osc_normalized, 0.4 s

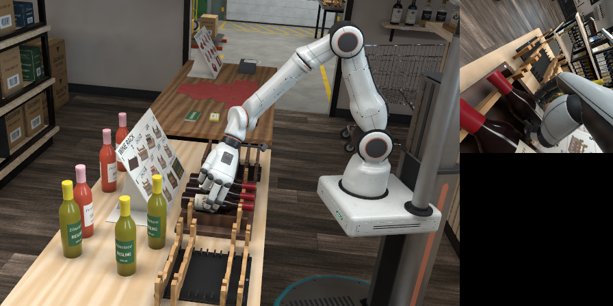R 590 -28 86, 33 -19 -92, 29 95 -10, 50, tips 21 31 177, 34 102 178, 9 101 178, -15 61 79, -31 60 72. Base. Camera 849 1362 897, -20 -89 -41, -98 19 6

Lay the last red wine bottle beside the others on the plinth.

[-0.002, -0.004, -0.017, 0.000, 0.000, 0.000, 0.48, 0.000, 0.000, 0.000, 0.000, 0.000, 0.000, 0.000, 0.000, 0.000, 0.000, 0.000, 0.000, 0.000, 0.000, 0.000, 0.000, 0.000, 0.000]
